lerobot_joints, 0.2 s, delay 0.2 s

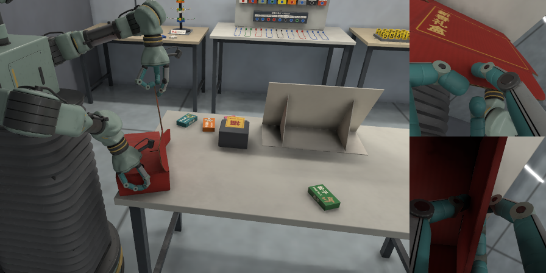R joints 101 27 -127 119 -142 68 -10, 496 -120 815, 38 5 -93, 11 -99 -1, 3, tips 0 -17 144, 6 2 142, -4 4 142. L joints 107 22 -84 90 -114 114 18, 515 53 1073, 8 -13 -99, 96 -24 11, 10, tips 0 -1 146, 16 -10 108, -17 -10 109. Torso joints 316. Base. Camera 808 -880 1469, -12 86 -50, 99 15 1
{"right_j1.pos": 101.0, "right_j2.pos": 27.5, "right_j3.pos": -126.6, "right_j4.pos": 118.7, "right_j5.pos": -142.1, "right_j6.pos": 68.0, "right_j7.pos": -10.2, "right_grip.pos": 2, "right_thumb_x.pos": 0.0, "right_thumb_y.pos": -16.6, "right_thumb_z.pos": 144.1, "right_index_x.pos": 5.8, "right_index_y.pos": 2.0, "right_index_z.pos": 141.7, "right_middle_x.pos": -4.1, "right_middle_y.pos": 4.5, "right_middle_z.pos": 142.0, "left_j1.pos": 106.8, "left_j2.pos": 22.5, "left_j3.pos": -84.2, "left_j4.pos": 90.5, "left_j5.pos": -113.7, "left_j6.pos": 113.9, "left_j7.pos": 18.1, "left_grip.pos": 7, "left_thumb_x.pos": 0.0, "left_thumb_y.pos": -0.6, "left_thumb_z.pos": 146.4, "left_index_x.pos": 16.4, "left_index_y.pos": -10.0, "left_index_z.pos": 108.2, "left_middle_x.pos": -16.5, "left_middle_y.pos": -9.8, "left_middle_z.pos": 108.7, "t1.pos": 316.4, "forward.pos": 0.0, "left.pos": 0.0, "turn_left.pos": 0.0}

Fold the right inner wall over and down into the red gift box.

{"right_j1.pos": 100.8, "right_j2.pos": 27.4, "right_j3.pos": -126.8, "right_j4.pos": 118.5, "right_j5.pos": -142.2, "right_j6.pos": 68.1, "right_j7.pos": -10.1, "right_grip.pos": 14, "right_thumb_x.pos": 0.0, "right_thumb_y.pos": 7.0, "right_thumb_z.pos": 130.1, "right_index_x.pos": -20.2, "right_index_y.pos": -11.6, "right_index_z.pos": 119.2, "right_middle_x.pos": 20.6, "right_middle_y.pos": -12.1, "right_middle_z.pos": 118.4, "left_j1.pos": 109.6, "left_j2.pos": 22.3, "left_j3.pos": -83.9, "left_j4.pos": 89.6, "left_j5.pos": -112.3, "left_j6.pos": 115.8, "left_j7.pos": 16.7, "left_grip.pos": 8, "left_thumb_x.pos": 0.0, "left_thumb_y.pos": -0.6, "left_thumb_z.pos": 145.4, "left_index_x.pos": 16.1, "left_index_y.pos": -9.4, "left_index_z.pos": 108.6, "left_middle_x.pos": -16.3, "left_middle_y.pos": -9.5, "left_middle_z.pos": 109.0, "t1.pos": 316.3, "forward.pos": 0.0, "left.pos": 0.0, "turn_left.pos": 0.0}
